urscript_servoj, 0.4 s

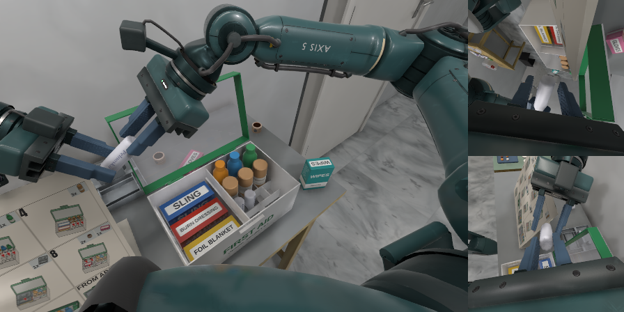R joints 89 42 -80 117 -76 51 -33, 400 16 316, 6 76 -65, 96 15 25, 24. L joints 98 50 -101 104 -36 58 -62, 405 64 275, -25 -77 -59, 97 -20 -15, 45. Torso joints 428. Base. Head -22 47. Camera 103 -30 555, 63 -26 -73, -38 -92 0
servoj([1.5530, 0.7377, -1.3880, 2.0421, -1.3185, 0.8816, -0.5812]) # right
rq_move(198) # right
servoj([1.7020, 0.8673, -1.7587, 1.8133, -0.6203, 1.0125, -1.0751]) # left
rq_move(151) # left
set_torso([0.428])
set_base([0.000, 0.000, 0.0000])
set_head([-0.3922, 0.8215])

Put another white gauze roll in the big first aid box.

servoj([1.5809, 0.7871, -1.3483, 2.0511, -1.2547, 0.9391, -0.6088]) # right
rq_move(209) # right
servoj([1.7321, 0.9062, -1.7287, 1.7757, -0.5941, 1.1053, -1.0805]) # left
set_head([-0.3901, 0.8212])
